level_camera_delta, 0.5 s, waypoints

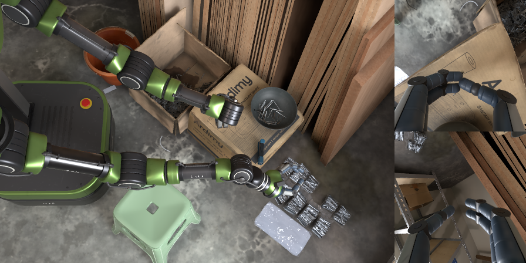R 422 1231 317, 89 32 32, -22 -32 92, 19, tips 0 -19 145, 12 17 146, -12 18 146. L 173 1388 588, 0 100 0, -16 0 99, 0, tips 0 6 129, 12 -5 130, -12 -6 131. Camera 1678, 6 93 36, 100 -6 0

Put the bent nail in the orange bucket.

R500443500t500499500i500500500m500500500 L500444500t500492494i500506497m500507496
